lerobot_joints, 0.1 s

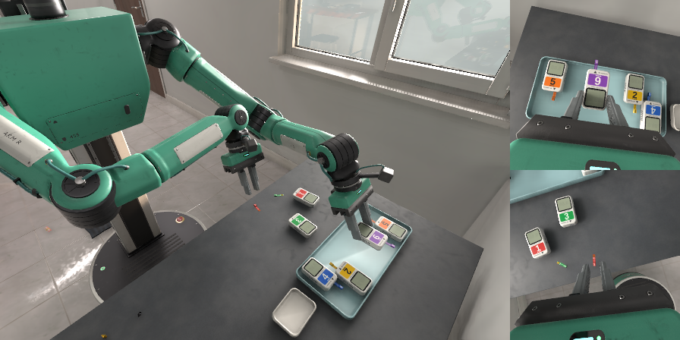R joints 68 -15 -89 82 -136 98 99, 491 234 72, 40 -5 -91, -10 -100 1, 20. L joints 45 28 -29 77 -149 79 18, 787 330 66, 51 1 -86, 0 -100 -1, 44. Torso joints 634. Camera 902 -141 589, -57 53 -63, 70 72 -2
{"right_j1.pos": 67.7, "right_j2.pos": -15.0, "right_j3.pos": -89.0, "right_j4.pos": 81.9, "right_j5.pos": -136.0, "right_j6.pos": 98.4, "right_j7.pos": 98.9, "right_grip.pos": 18, "left_j1.pos": 44.9, "left_j2.pos": 28.1, "left_j3.pos": -29.3, "left_j4.pos": 76.9, "left_j5.pos": -149.0, "left_j6.pos": 78.5, "left_j7.pos": 18.5, "left_grip.pos": 40, "t1.pos": 633.6}

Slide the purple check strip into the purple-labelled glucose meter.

{"right_j1.pos": 67.9, "right_j2.pos": -16.7, "right_j3.pos": -93.1, "right_j4.pos": 79.2, "right_j5.pos": -135.0, "right_j6.pos": 96.7, "right_j7.pos": 105.6, "right_grip.pos": 18, "left_j1.pos": 45.0, "left_j2.pos": 28.7, "left_j3.pos": -31.1, "left_j4.pos": 76.2, "left_j5.pos": -148.5, "left_j6.pos": 76.8, "left_j7.pos": 19.9, "left_grip.pos": 27, "t1.pos": 633.6}
